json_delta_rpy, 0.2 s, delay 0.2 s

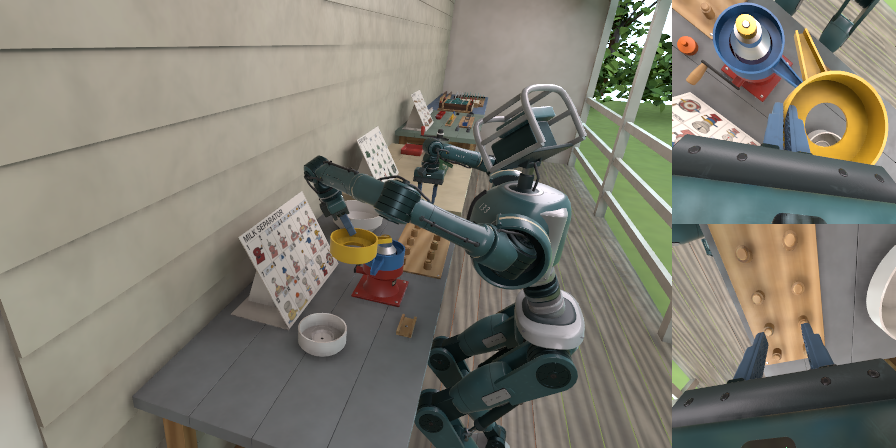R 329 -400 921, 0 0 -100, 100 0 0, 44. L 475 128 980, -44 -22 -87, -45 90 0, 5. Base. Camera 154 1232 1497, 29 -87 -40, -94 -33 4

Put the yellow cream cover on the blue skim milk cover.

{"left": {"position": {"x": -5.3, "y": -24.2, "z": 0.7}, "rotation": {"roll": 0.0, "pitch": -0.1, "yaw": 7.9}, "grip": 0.00}}
